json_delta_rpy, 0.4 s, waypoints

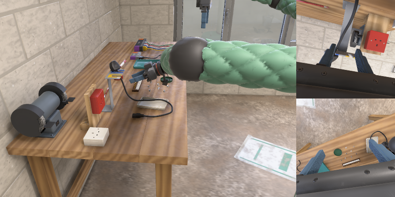R 659 -420 394, 0 0 -100, 0 100 0, 110. L 955 -154 178, 91 16 -37, -17 98 1, 48. Camera 539 866 647, 28 -84 -47, -95 -30 -4

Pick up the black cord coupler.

{"right": {"position": {"x": 0.2, "y": 0.1, "z": 0.1}}, "left": {"position": {"x": -11.5, "y": 22.8, "z": -44.9}, "rotation": {"roll": -4.7, "pitch": 25.6, "yaw": -1.3}}}
